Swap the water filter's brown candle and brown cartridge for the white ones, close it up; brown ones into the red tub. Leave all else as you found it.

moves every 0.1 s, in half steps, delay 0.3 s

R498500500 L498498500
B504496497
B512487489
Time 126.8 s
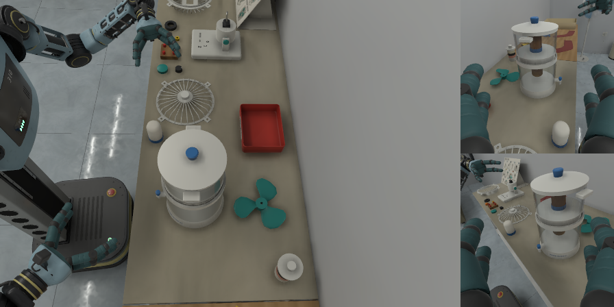C560 R434686307552523582582514445112t519434631i519566631m481566631r481434631e349718286 L456691448532515406405505468112t519566631i519434631m481434631r481566631e376721478

B523475480
B531466473
B535463471
B532466472
R496496504 L496500504 B524474479
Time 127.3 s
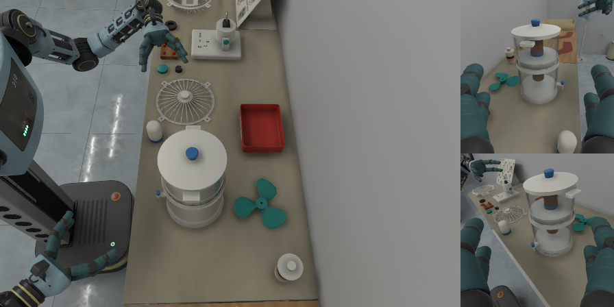C560 R437685299555524580580513441112t519434631i519566631m481566631r481434631e351718281 L465690439528514405404506472112t519566631i519434631m481434631r481566631e385721473

B512487489
hold
hold
hold
hold
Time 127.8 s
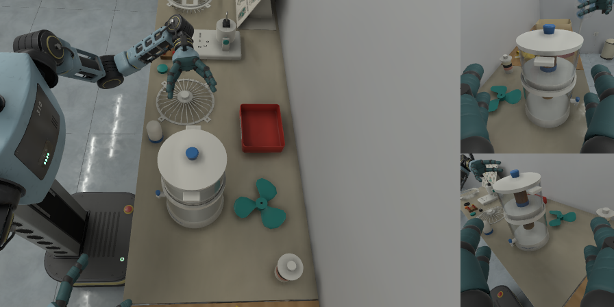C560 R446686279561523576575514436112t519434631i519566631m481566631r481434631e358718268 L484691416521515403402505479112t519566631i519434631m481434631r481566631e408721456

hold
hold
hold
hold
hold
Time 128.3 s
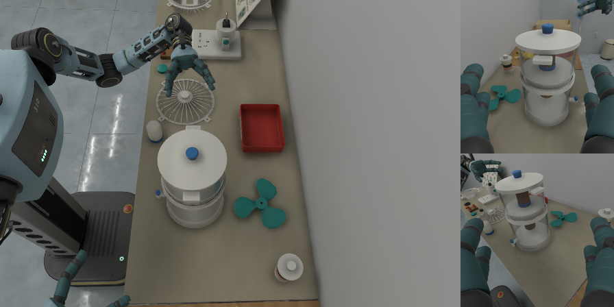C560 R446686279561523576575514436112t519434631i519566631m481566631r481434631e358718268 L484691417521515403402505479112t519566631i519434631m481434631r481566631e408721456

hold
R506498512498498500500t500502500i500498500m500498500r500502500
R514494526498494500500t500512500i500488500m500488500r500512500
R528488548494486500500
R541484566494478500500t500511500i500489500m500489500r500511500
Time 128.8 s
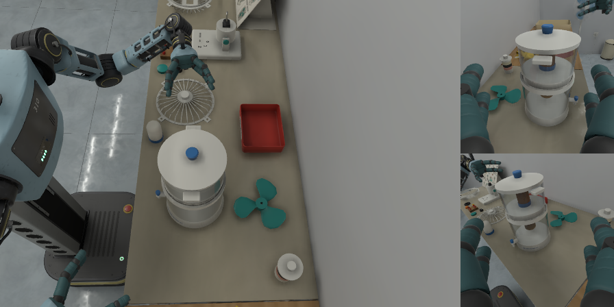C560 R446686280560524576575514436112t519435631i519565631m481565631r481435631e359718268 L484691417521515403402505479112t519566631i519434631m481434631r481566631e408721456

R553482581492468498500t500511499i500490499m500490499r500510499
R563482589494458498500t500511500i500489500m500489500r500511500
R567482593494452496500t500511500i500489500m500489500r500511500
R571482595494450496500t500512500i500488500m500488500r500512500e615428419
R571482597492454494500t500512500i500489500m500489500r500511500
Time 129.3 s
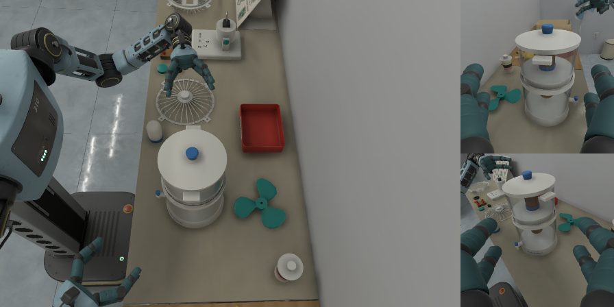C560 R453683291550527583584511446083t519451631i519550631m481550631r481450631e365715262 L484691418521515403402505479112t519566631i519434631m481434631r481566631e408721456

R571482597488462494500t500511500i500489500m500489500r500511500
R567480599484474496500t500505500i500490500m500490500r500510500
R561478601482486496500t500504500i500495500m500495500r500505500
R553474601478498498500t500501500i500499500m500499500r500501500e600416485
R547472602476506498500t500506499i500494499m500494499r500506499e608450511
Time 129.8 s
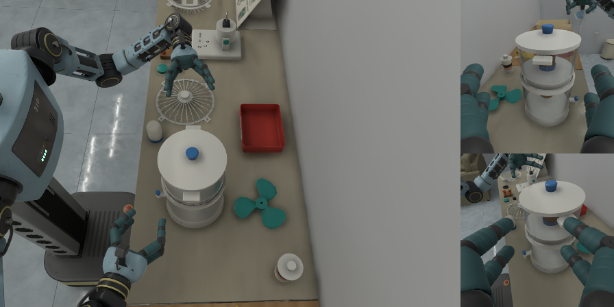C560 R467680311521531593597507476050t519468631i519535631m481535631r481465631e387702246 L484691417521515403402505479112t519566631i519434631m481434631r481566631e407721456

R545468604474510500500t500501500i500499500m500499500r500501500e620478535
R543468606474512500500t500504499i500493499m500493499r500507499
R543468604476508500500t500498500i500501500m500501500r500499500
R541472598478504500500i500501500m500501500r500499500
R533478580484500500500i500502500m500502500r500498500
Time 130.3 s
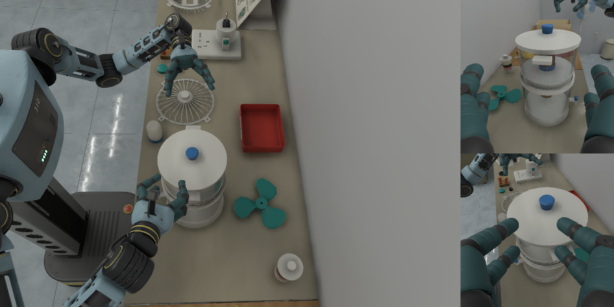C560 R478676331520545587597503477040t519472631i519529631m481529631r481471631e409687244 L484691417521515403402505479112t519566631i519434631m481434631r481566631e407721456

R525484560490498500500
R514488536
hold
hold
hold
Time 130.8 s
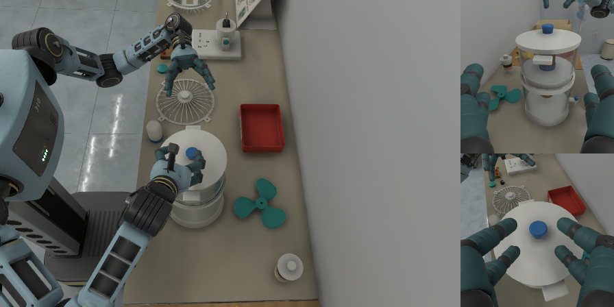C560 R486672347520556581597501475042t519471631i519529631m481529631r481471631e430685256 L484691418521515403402505479112t519566631i519434631m481434631r481566631e407721456

hold
R498500500
hold
R496500498
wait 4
R502512514
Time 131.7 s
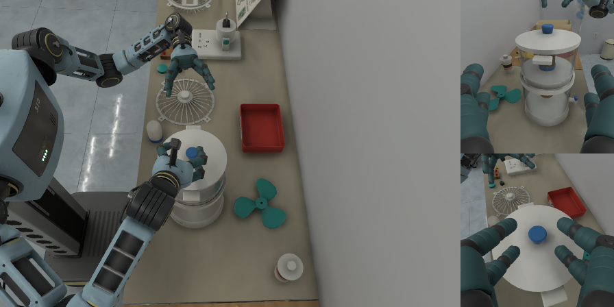C560 R486671349520556581597500475042t519471631i519529631m481529631r481471631e433685258 L484691418521515403402505479112t519566631i519434631m481434631r481566631e407721456

R506526528
R510548548
R513562560498500498500
R511558556
R508546544
R504528524
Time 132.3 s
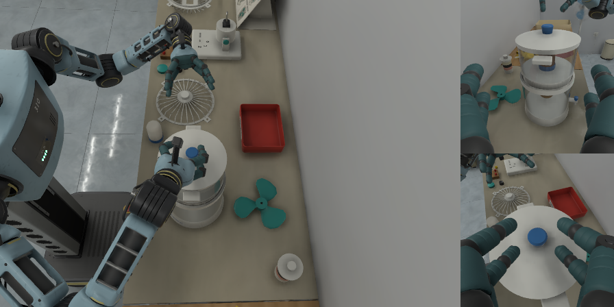C560 R487675352520556581597500475042t519471631i519529631m481529631r481471631e434686260 L484691418521515403402505479112t519566631i519434631m481434631r481566631e407721456

R500514510t500505500i500494500m500494500r500506500
R498506502t500511500i500488500m500488500r500512500
Rt500511500i500488500m500488500r500512500
R498502500t500501500i500498500m500498500r500502500
R498502500t500501499i500496498m500494498r500506498
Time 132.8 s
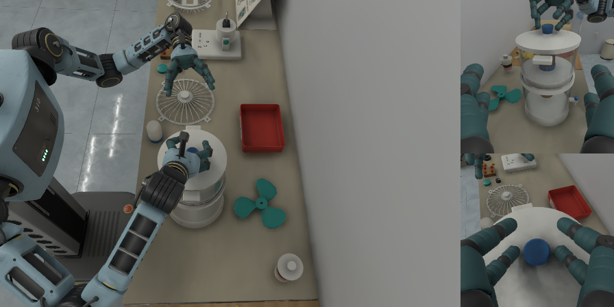C560 R489684360521556580597499475038t519473631i519527631m481527631r481473631e436690264 L484691418521515403402505479112t519566631i519434631m481434631r481566631e407721456

Rt500503498i500493497m500489496r500511496
hold
Ri500494498
hold
hold
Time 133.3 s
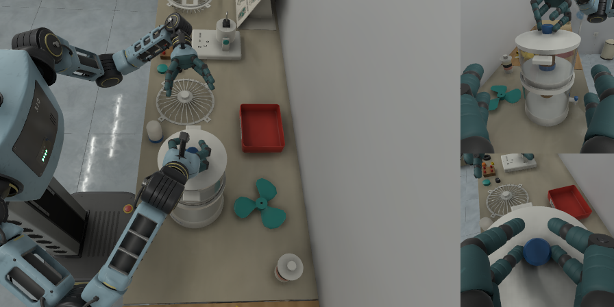C560 R489684361521556580597499475021t519480630i519518630m481522631r481478631e436690264 L484691418521515403402505479112t519566631i519434631m481434631r481566631e407721456

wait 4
R498486498
R498470498
R500444490
R502424476502502500500
R511420444500506500500
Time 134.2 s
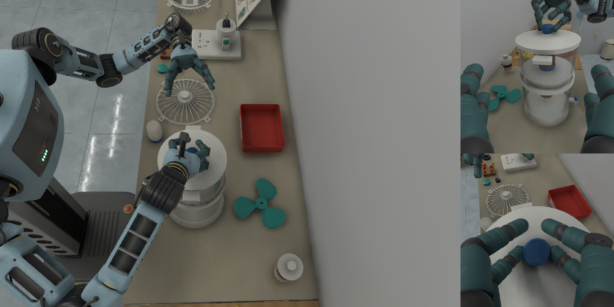C560 R489684360521556580597499475012t519483629i519512628m481521631r481479631e436690264 L484691418521515403402505479112t519566631i519434631m481434631r481566631e407721456

R519428410500510500500
R527448380500516500500
R533468364500520500500
R537492356500526500500
R541510356500532500500
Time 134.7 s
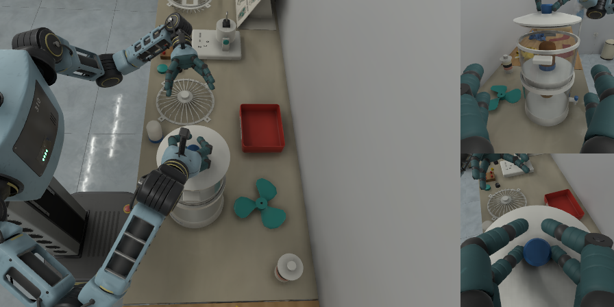C560 R491671354523556580596500473012t519483629i519512628m481521631r481479631e437684263 L484691418521515403402505479112t519566631i519434631m481434631r481566631e407721456

R545528360500534500500
R549544366500536500500
R553566379498536500500
R557584395498538500500
R559602419498538500500
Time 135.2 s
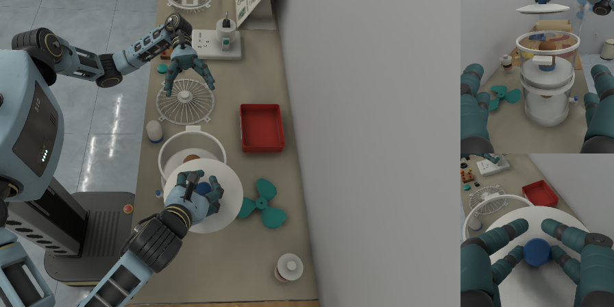C560 R500669326536556575590500456012t519483629i519512628m481521631r481479631e426682251 L484691418521515403402505479112t519566631i519434631m481434631r481566631e407721456

R559618441498540500500
R554630467498540500500
R550638485498542500500
R544644502500542498500
R540646514500542498500
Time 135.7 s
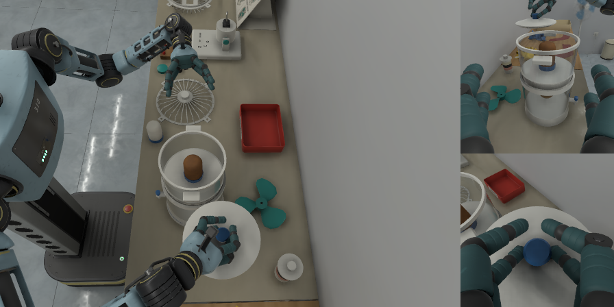C560 R513689304555556562574500433012t519483629i519512628m481521631r481479631e415685246 L484691417521515403402505479112t519566631i519434631m481434631r481566631e407721456

R534646520500542498500
R528646526500538500500
R522648526500534500500
R518648526500528500500
R512648522500520498500
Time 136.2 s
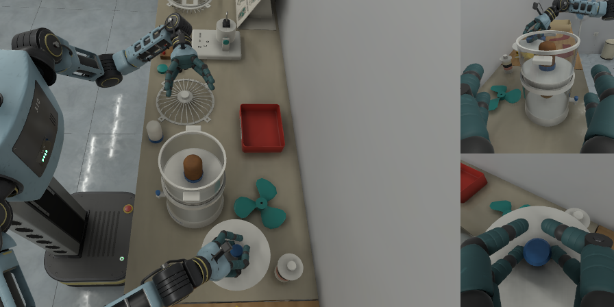C560 R522715304569556545555500416012t519483629i519512628m481521631r481479631e414692248 L484691418521515403402505479112t519566631i519434631m481434631r481566631e407721456

R508646518498514498500
R502628514
R498602510
R496572506500502500500
R496546504
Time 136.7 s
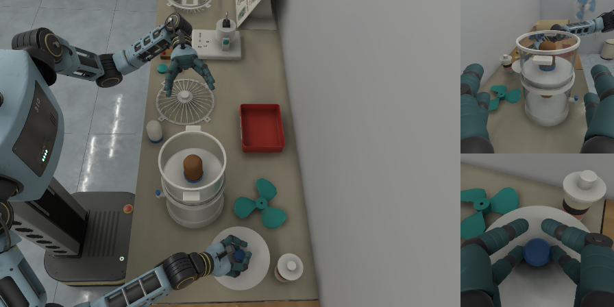C560 R527744307576556532539500408012t519483629i519512628m481521631r481479631e415706257 L484691418521515403402505479112t519566631i519434631m481434631r481566631e407721456

R498526502
hold
Rt500497501i500504501m500494498r500506498
R498498500t500492502i500511503m500502500r500498500
Rt500488502i500516503m500507500r500493500
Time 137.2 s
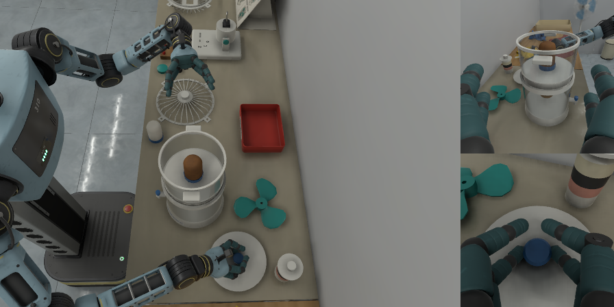C560 R527759308577556530537500407012t519483629i519512628m481521631r481479631e415712263 L484691418521515403402505479112t519566631i519434631m481434631r481566631e407721456

Ri500514502m500508500r500492500
hold
Rm500503500r500497500
hold
hold
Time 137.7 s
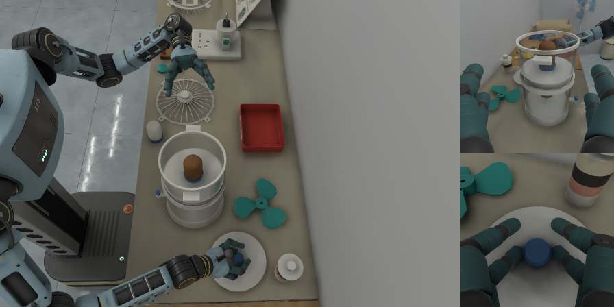C560 R527760308577556530537500407035t519473631i519525631m481526631r481474631e415712263 L484691418521515403402505479112t519566631i519434631m481434631r481566631e407721456

hold
hold
R498496500
hold
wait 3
R486486496 L498496484504500500500t500488500i500512500m500512500r500488500
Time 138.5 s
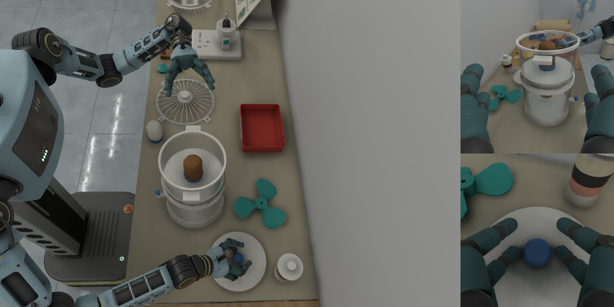C560 R527760308577556530537500407041t519471631i519529631m481529631r481471631e415712263 L484691418521515403402505479112t519566631i519434631m481434631r481566631e407721456

R474472492 L500494466510500502500
R458454486 L503486448522502504500t500489500i500511500m500511500r500489500
R448440479500498500500 L503480436532502504500t500489499i500510499m500510499r500490499
R446434479500490500500 L503472432540504506500t500489500i500511500m500511500r500489500
R448432481500480500500t500497500i500503500m500503500r500497500 L503468432544504506500t500489500i500511500m500511500r500489500
R450432486500466500500 L503464434548504506500t500495500i500512500m500512500r500488500
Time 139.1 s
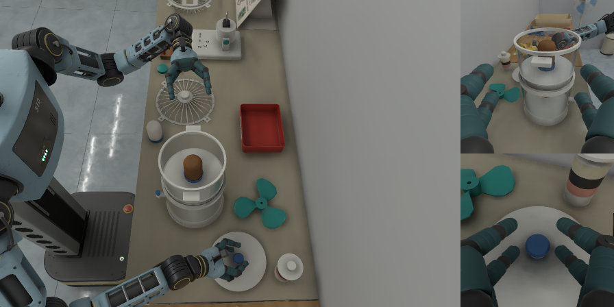C560 R523755307577556530537500407041t519471631i519529631m481529631r481471631e412711260 L484690412520522405402505480092t519554631i519446631m481446631r481554631e409720456

R454430488500458502500t500494500i500506500m500506500r500494500 L503462436548504506500t500495500i500504500m500504500r500496500
R458426490500452502500 L503458438550504506500t500495500i500504500m500504500r500496500
R462422494500450502500t500495500i500506500m500505500r500495500 L503456438548504506500i500506500m500506500r500494500
R464420502500448500500t500496500i500505500m500504500r500496500 L503456438550504506500t500486498i500522497m500522497r500478497e584400485
R466418510500446500500 L501458438548504506500t500495499i500507499m500507499r500493499e578392481
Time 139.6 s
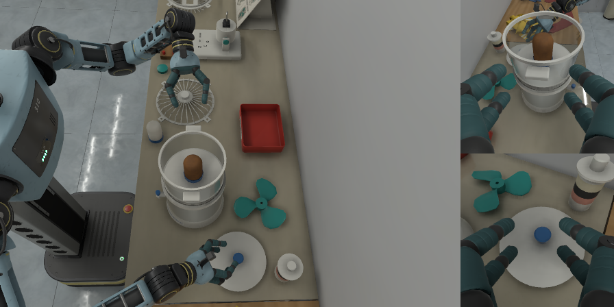C560 R512740304569557545555499417051t519466631i519533631m481534631r481466631e407693245 L485683397515554417401506486065t519540631i519459631m481459631r481541631e424707459

R468418520502446498500 L501462436548504506500t500502500i500497500m500497500r500503500e572386475
R470420526502446498500 L503470434548502506500e564388463
R470422532502446500500 L505484432548500506500e556394453
R470426534500448500500 L505498430548500506500e549400442
R468428538500450500500 L505514434548500506500e541410436
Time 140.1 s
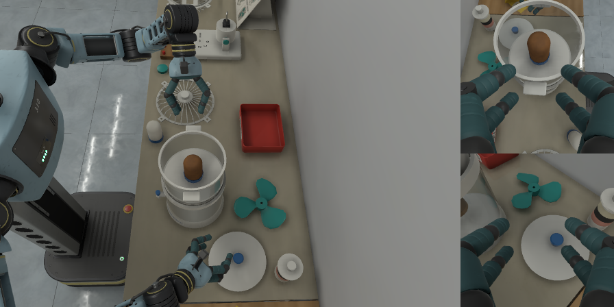C560 R506727305551558564578499438059t519462631i519538631m481537631r481463631e406687243 L486677386509577437401505491051t519535631i519467631m481467631r481533631e437691456

R468430538500450500500 L505526436548500506500e533418432
R466430540502450500500e532508518 L505536440548500506500e527426424
R464430538502450500500e550508528 L507542444548500506500e519432416
R462430536500452500500 L507544444546500504500e515440412
R462430534500456502500 L507544446542500504500e509444410
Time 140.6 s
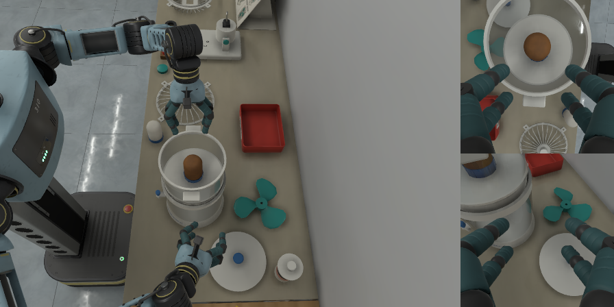C560 R499713312527558577595499468059t519462631i519538631m481537631r481463631e411687245 L487679373504594467400502492059t519538631i519462631m481462631r481538631e447671445

R466436528500464502500 L505536448534502502500e503450414
R470444522500474500500 L502524454524502502500e499458426
R478464514500484500500 L500514468514500500500e497470450
R486480510 L498506484506500500500e498486472
hold
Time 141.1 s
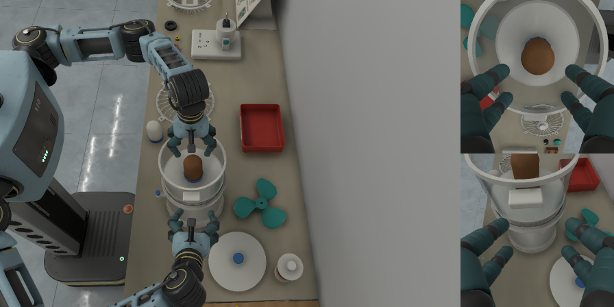C560 R492700318502558582600500497059t519462631i519538631m481537631r481463631e420687249 L489688362500600496400500493059t519538631i519462631m481462631r481538631e450658428

hold
R498498502 L498498502
hold
hold
R498506512 L496514502e500498502
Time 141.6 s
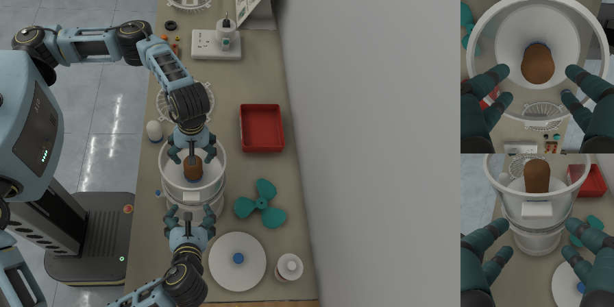C560 R490696320498558582600500502059t519462631i519538631m481537631r481463631e422686250 L489689359500600500400500494059t519538631i519462631m481462631r481538631e450655421

R498514524 L494532502e500502510
R496524538 L494556502e502512512
R496530546 L496570502498500498500
R496528542 L496570502
R496520534t500506500i500494500m500494500r500506500 L498556502t500494500i500506500m500506500r500494500
R496512520t500512500i500488500m500488500r500512500 L498536502t500488500i500512500m500512500r500488500
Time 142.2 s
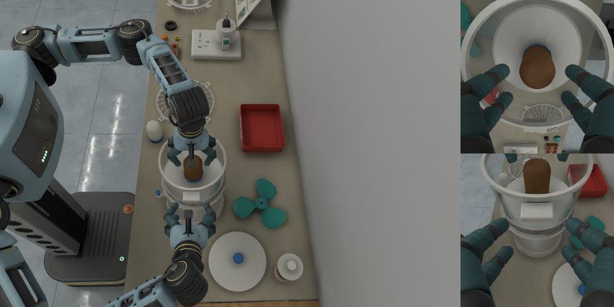C560 R490698322498558582600500502059t519462631i519538631m481537631r481463631e422687251 L489693359500600500400500494059t519538631i519462631m481462631r481538631e450655423

R498506512t500512500i500488500m500488500r500512500 L496520502t500488500i500512500m500512500r500488500
R498502508t500501500i500498500m500498500r500502500 Lt500489500i500511500m500511500r500489500
Rt500509497i500485496m500485496r500515496 Lt500491498i500515497m500515497r500485497
Rt500524492i500465486m500466486r500534486 L498502502t500481493i500531487m500533487r500468487
Rt500536483i500450470m500452470r500548470 Lt500470485i500545473m500547472r500455473
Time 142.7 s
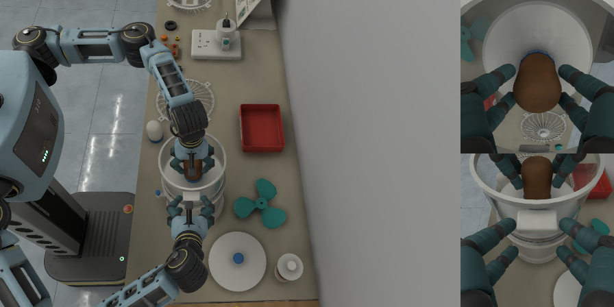C560 R490702328498558582600500502042t519472631i519530631m481529631r481471631e423690252 L489703359501600500400501494041t519528631i519471631m481471631r481529631e451660425

Rt500535483i500451469m500462474r500538474 Lt500475489i500538480m500541479r500460479
Rt500534484i500452472m500477485r500523485 Lt500479491i500534483m500537482r500464482
Rt500528490i500458480m500484492r500516492 Lt499477490i500537480m500539480r500462480
Rt500524492i500463484m500489495r500511495 Lt499478491i500536482m500538481r500463481
Rt500521494i500467488m500492497r500508497 Lt499484494i500529488m500531487r500470487
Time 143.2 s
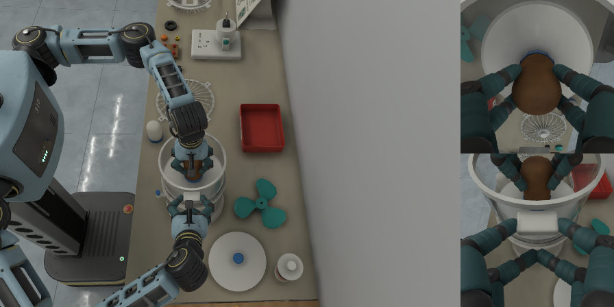C560 R490703329498557582600500502037t519474630i519527630m481505623r481495623e423690252 L489704359501600500400501494030t519523630i519476631m481474631r481525631e451660425

Rt500519495i500471490m500495498r500505498
R498498506t500517496i500473492m500498499r500502499
Rt500515497i500476493m500499500r500501500 Lt499482494i500529487m500532486r500469486
Rt500513497i500479494m500502501r500498501
Rt500511498i500481496m500504502r500496502 Lt499479491i500534483m500537482r500464482
Rt500510498i500484496m500506502r500494502 Lt499476489i500538479m500541478r500460478
Rt500509498i500485497m500506502r500494502 Lt499473488i500541476m500544475r500457475
Rt500508499i500486497m500505502r500495502 Lm500544474
R496500504t500509498r500497501 L498500502500492500500r500457475
Rt500511498i500482496m500499500r500502500 L498500502500478500500
